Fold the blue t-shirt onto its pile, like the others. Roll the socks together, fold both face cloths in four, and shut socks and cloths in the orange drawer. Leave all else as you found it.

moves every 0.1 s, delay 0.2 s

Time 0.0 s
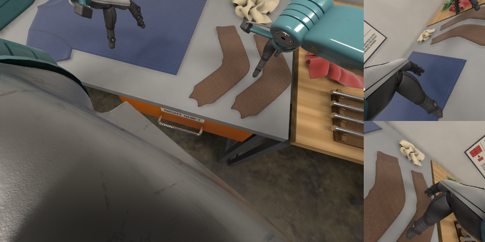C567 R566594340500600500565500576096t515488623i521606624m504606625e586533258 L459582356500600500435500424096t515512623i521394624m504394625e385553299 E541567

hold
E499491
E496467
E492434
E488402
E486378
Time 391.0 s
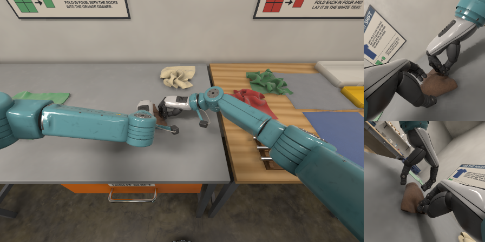C548 R482615359448585511417447517000t510548621i520538621m504552627e565575294 L470610348492594533521534409055t515488624i521418625m504418625e410552296 E500549

hold
L500503501
L499505502499499500500
L499508502497498499500
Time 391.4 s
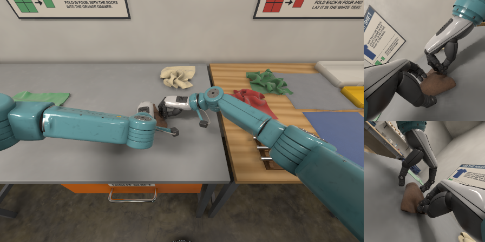C548 R482615359448585511417447517000t510548621i520538621m504552627e565575295 L470611348492594533521534409055t515488624i521418625m504418625e410553296 E500549

L499509502497499499500
L499510502496500499500
L499511501496500499500
L500509501496500499500
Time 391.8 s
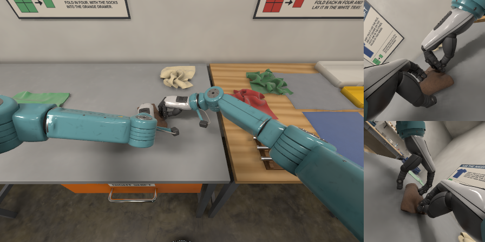C548 R482615359448585511417447517000t510548621i520538621m504552627e565575295 L470614349493595529523530407055t515488624i521418625m504418625e410554296 E500549

L500506501
L500503500
hold
Rt509529483
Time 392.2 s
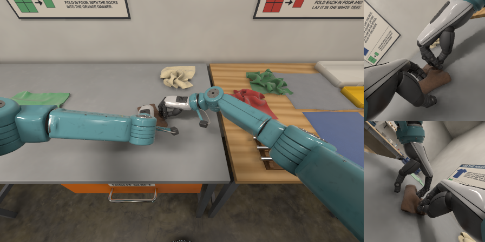C548 R482615359448585511417447517000t510548621i520538621m504552627e565575295 L470617349494596526523527406055t515488624i521418625m504418625e410555296 E500549

hold
hold
Rm502484490
hold
Lm500501500
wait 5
Li500501501
L500501501t500495500i500505500m500505500
L500501502
L500501502501500500500t500495500i500505500m500505500
L500502501t500496500i500505500m500505500
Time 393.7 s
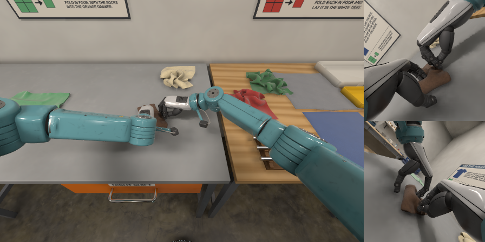C548 R482615359448585511417447517000t510549621i520538621m502552626e565575295 L470617349493596526523527407051t515486624i521420626m504420625e411555296 E500549

L500502500502500501500t500496500i500505500m500505500
L500502500502500501500t500496500i500505500m500505500
L500502499502500500500t500496500i500506500m500505500
L500502500503500500500t500496500i500506500m500505500e502499501
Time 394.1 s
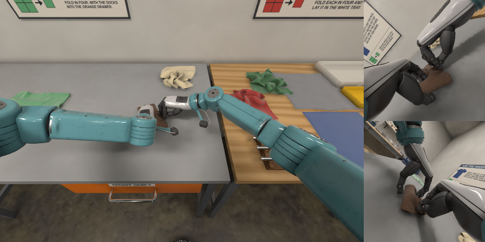C548 R482615359448585511417447517000t510549621i520538621m502552626e565575295 L469617350493596529523529407041t515481624i521425626m504425625e411556296 E500549

L500502500503500501500t500496500i500506500m500505500
L500502500503500501500t500496500i500507500m500506500
L501502499503500501500t500496500i500507500m500506500
L501502499503500501500t500496500i500508499m500506499
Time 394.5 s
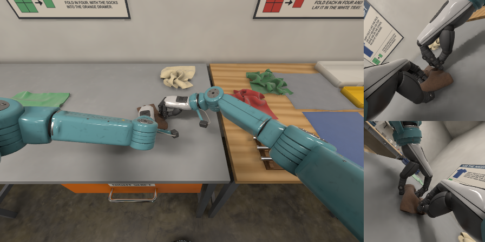C548 R482615359448585511417447517000t510549621i520538621m502552626e565575295 L469617350492594533523534409033t515477624i521429626m504429626e411556296 E500549

L500503499503500501500t500496500i500509499m500506499
L500503499504500501500t500495500i500509499m500506499
L500503499504501501500t499495500i500503499m500505500
L500503499504501501500t499494500i500501499m500505500
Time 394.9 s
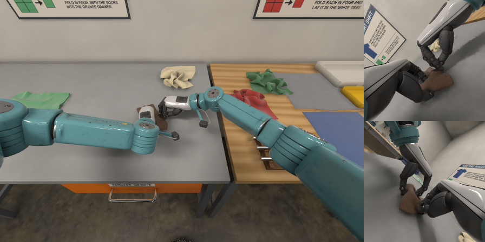C548 R482615359448585511417447517000t510549621i520538621m502552626e565575295 L469617350490592538523539411024t516474625i521435626m504434625e412557296 E500549

L500504500504500501500t499494499m500506499
L500504500504500501500t500493499m500504499
L500503500505500502500t500491498i500506499
L500503500505500502500t502477492i500515495m501509496
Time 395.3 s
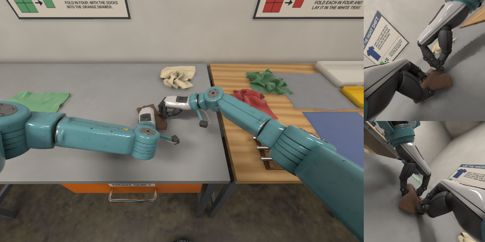C548 R482615359448585511417447517000t510549621i520538621m502552626e565575295 L469617351489589544522545414020t515471625i521435626m504437626e413559296 E500549

L499503501505500501500t504465484i499524491m501514494
L499503502505500501500t504464481i499525489m501515493
L499503502504500501500t504467483
hold
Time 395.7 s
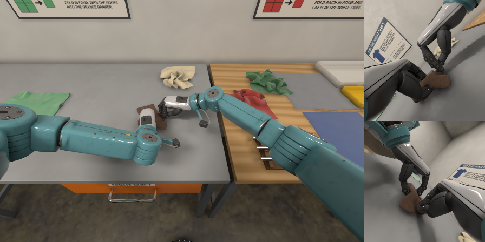C548 R482615359448585511417447517000t510549621i520538621m502552626e565575295 L469617351488585551521552417009t516462623i521438625m504439625e414560296 E500549

Lt504468483i500525489
Lm501514494
hold
Lt503467483m500515494
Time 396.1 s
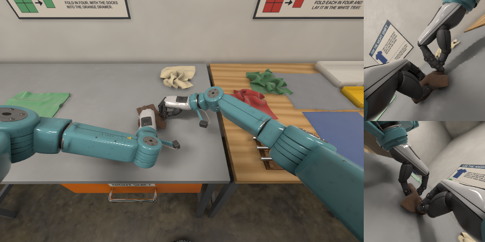C548 R482615359448585511417447517000t510549621i520538621m502552626e565575295 L469617351487584553520555419008t516462623i520438625m504439625e414561296 E500549

hold
R502497500
R506493500 Lt503467482i498526489
R511490500 Lm501515493
R514489499
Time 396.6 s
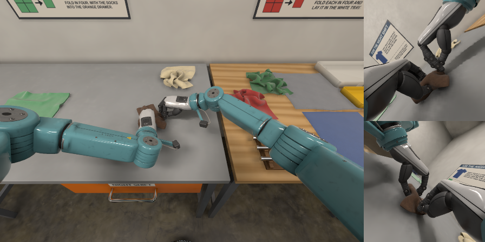C548 R482614359448585511417447517000t510549621i520538621m502552626e567574295 L469617351487584553520555419008t517462623i522438625m504439626e414561296 E500549

R516490497
R517492497499499499500
R518494496e519494499
R519494496500499499500 Lt504466482
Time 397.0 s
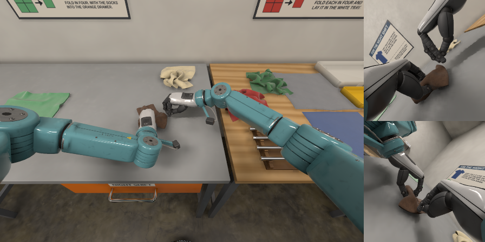C548 R487610359448585511417447517000t510549621i520538621m502552626e573573294 L469617351487584553520555419008t516462623i520438625m504439626e414561296 E500549

R516497496t508523488i499492495m503487493
R512498497500499500500
R506500498t508526486i499490493m500486492 Li499527488
Rt506519490i500492496m495487493
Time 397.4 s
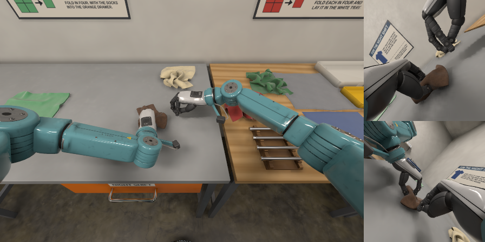C548 R495608357449586511416448516000t511549621i520539621m508554627e582572293 L469617351487584553520555419008t517462623i520438625m504439626e414561296 E500549

Rt505511494i501497499m495490494
Rt505503498i503501501m496492496 Lm500516493
Rt504496501i503506502m500496498
Rt503494502i501508503m500497499
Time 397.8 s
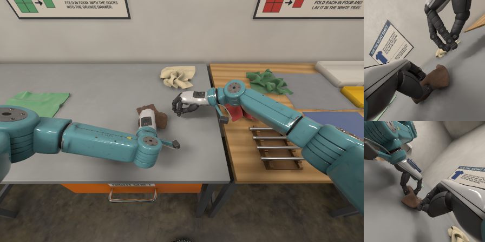C548 R497607356449586510416448516000t511549620i522540622m504554627e582572293 L469617351487584553520555419008t517462623i522438625m504439626e414561296 E500549

hold
Rt502496501
R502500500i502504502 L501502498
R504499498 L502502495499499500500
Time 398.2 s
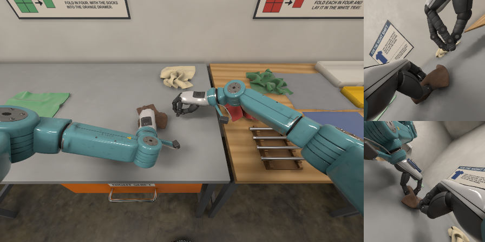C548 R497607356449586510416448516000t511546621i522544623m504553627e582572293 L469617352487584553520555419008t517462623i522439625m503440626e414561296 E500549

R507498496499499499500 L503501490499498500500
R509498495 L505500486499497500500e507502502
R510497494500499499500 L506500484499497500500e508502502
R511498493 L506499485499498500500e507503501
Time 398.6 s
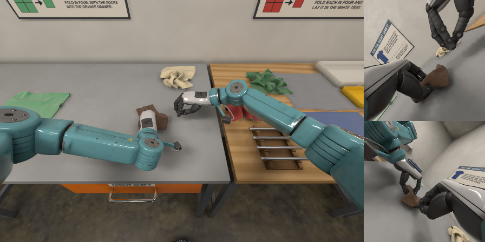C548 R499607355450586509415449516000t512545621i524547624m504553627e585571292 L470617348486584552523554419008t517462623i522439625m503440626e416561296 E500549

R511498493500499499500m500498499 L507498484496498499500e506503501
R510499493 L507497484493497498500e504501501
R510498493499500498500 L507497484491497497500t504465481e503500501
R511499492499500498500 L507496484489497497500
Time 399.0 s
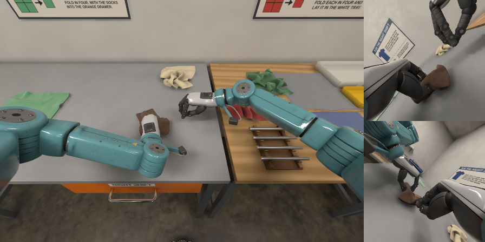C548 R504606352451587509415450515000t512545621i524547625m504552627e590571290 L473616341485587547526549417008t517462623i522439625m503441626e418562296 E500549

R509499493500500498500 L505496488488497496500
R508500494t501499501m501498499 L503495493488497496500t504464481
R506500495499500499500 L500495498487497495500m502515493
R505500495499499499500 L499494500486498495500i498526488
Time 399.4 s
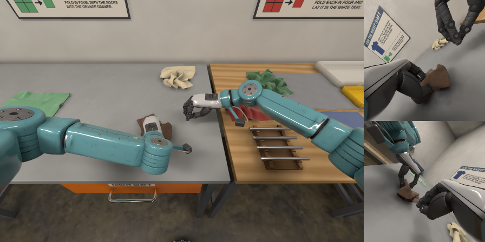C548 R508605349453588509413453515000t512544621i524547625m504552627e595569288 L475614335489594531532533411008t517463624i522440625m503441625e418561297 E500549

R504500495 L499494502486498495500
R504500496500500499500 L499494502486498495500
R503500497i499500500m500497499 L499494502486499494500t504462480e493491500
L499495502486499494500
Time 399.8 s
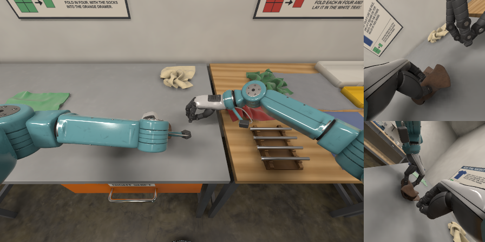C548 R510605347454589508413454515000t512544621i524548625m505552627e597569287 L475612335494599514536515408007t516464624i520441625m503442625e415560296 E500549

L499496504486499494500
Ri500499500 L498498505486499494500
L497498506486499494500
L497498507485499494500
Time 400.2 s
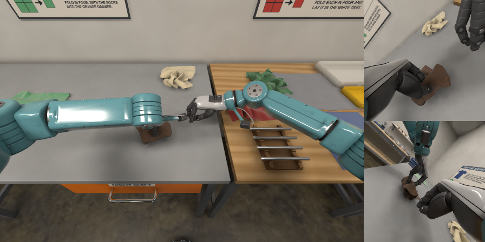C548 R510605346455589508412454515000t512544622i523548625m504552627e598569287 L475610335503600493538493408007t516464624i519441625m504443625e413557296 E500549

L497499508486500494500
R501500500 L496499509486500494500
L496499509486499494500
L496500509486499494500
